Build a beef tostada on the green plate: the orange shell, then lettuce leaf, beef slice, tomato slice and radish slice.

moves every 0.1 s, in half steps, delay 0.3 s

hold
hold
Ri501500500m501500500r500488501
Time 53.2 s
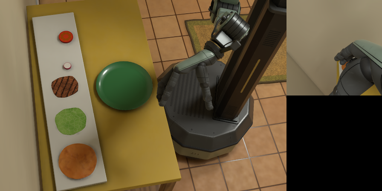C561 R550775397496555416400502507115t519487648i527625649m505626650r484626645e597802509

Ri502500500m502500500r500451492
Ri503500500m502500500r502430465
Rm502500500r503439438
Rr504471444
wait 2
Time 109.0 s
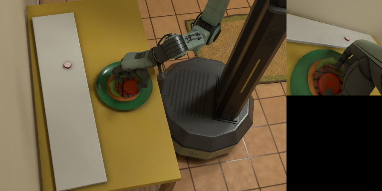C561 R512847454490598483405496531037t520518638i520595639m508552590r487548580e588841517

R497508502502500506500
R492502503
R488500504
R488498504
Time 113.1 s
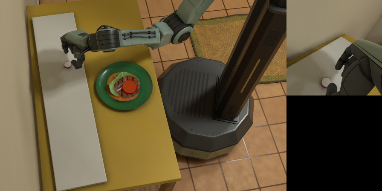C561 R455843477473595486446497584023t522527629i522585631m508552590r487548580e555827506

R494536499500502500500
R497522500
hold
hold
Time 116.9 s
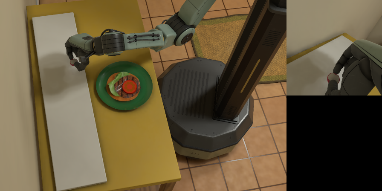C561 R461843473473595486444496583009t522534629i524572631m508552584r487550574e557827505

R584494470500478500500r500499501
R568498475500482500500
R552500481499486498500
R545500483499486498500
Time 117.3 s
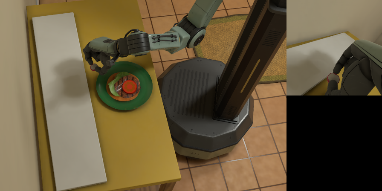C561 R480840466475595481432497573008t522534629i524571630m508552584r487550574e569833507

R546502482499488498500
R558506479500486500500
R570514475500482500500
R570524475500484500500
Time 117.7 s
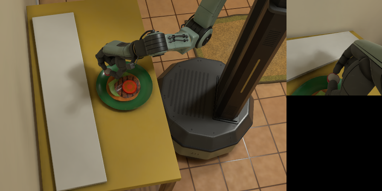C561 R493839461477595478423497564008t522534629i524571630m508552584r487549575e578837510

R558532479499488498500
R539532485499492498500
R521528492
R511524495500498500500
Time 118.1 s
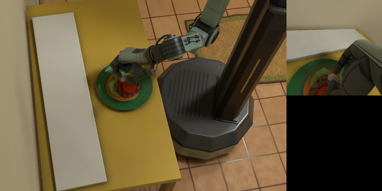C561 R507843456479595476417496556008t522534629i524571630m508552584r487549575e586840514

R506520498
R503512500
hold
R500500500
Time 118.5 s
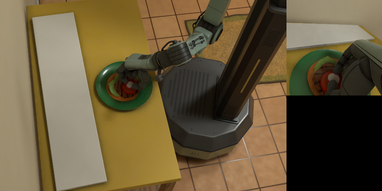C561 R512849454480595475416496554008t522534629i524571630m508552584r487549575e590841518

hold
hold
Rt500500499i500501500m500500501r500500501
Rt500497500i499508500m500500503r500500503
Rt500495500i499512500r500500504
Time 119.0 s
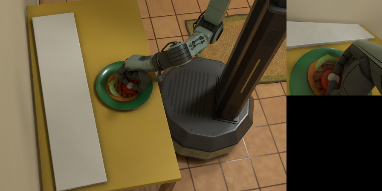C561 R512850454480595475416496553008t522534629i524571630m508552584r487549575e591842519

Ri499510500m500500503
Rm500501503
Rt500499500
hold
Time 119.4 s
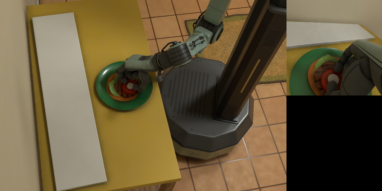C561 R512850454480595475416496553016t523531629i523580630m508552587r487549579e591842519

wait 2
R500488500t500497500i499504500
R500474500t499493500i499507500
R501458502498498501500t499493502i499507502
R501442502494498502500t499495502
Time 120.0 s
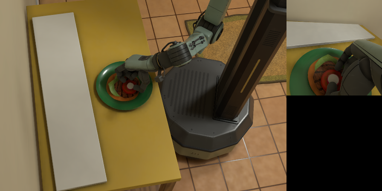C561 R512850454480595475416496553019t522529628i523583630m508553590r487549579e591842519

R503424505489498505500
R505412507484496509500
R505414507484496509500
R505426507487496509500
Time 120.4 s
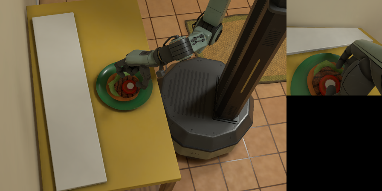C561 R512841454479594473415497553030t522522630i522590632m508553590r487549579e589841516

R501446504490498507500
R500464503
R501482502498500501500
hold
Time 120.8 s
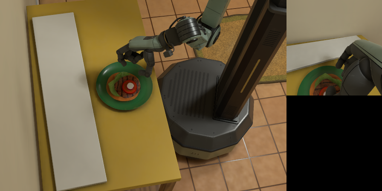C561 R513821455474588461414497550031t521522630i522590632m508553590r487549579e586839512

R500500500
hold
hold
hold
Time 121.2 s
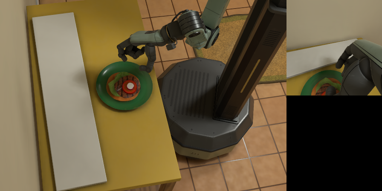C561 R513818456473587459414497550031t521522630i522590632m508553590r487549579e585839511

hold
hold
hold
hold
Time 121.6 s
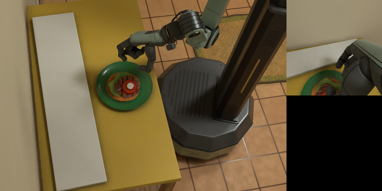C561 R513818456473587459414497550031t521522630i522590632m508553590r487549579e585839511

hold
hold
hold
hold
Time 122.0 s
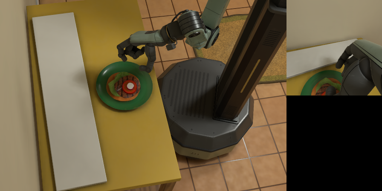C561 R513818456473587459414497550031t521522630i522590632m508553590r487549579e585839511

done
